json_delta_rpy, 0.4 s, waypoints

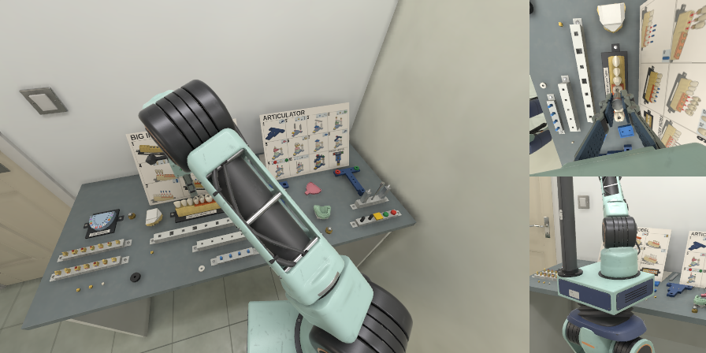R 491 390 133, 0 0 -100, 90 43 0, 16. Base. Camera -1 133 741, 67 -2 -74, -3 -100 0

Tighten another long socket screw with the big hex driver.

{"arm": {"position": {"x": 2.7, "y": -9.7, "z": 19.5}, "rotation": {"roll": 0.0, "pitch": 0.1, "yaw": 10.0}, "grip": 0.00}, "base": {"forward": 0.0, "left": 0.1, "turn_left": 0.0}}
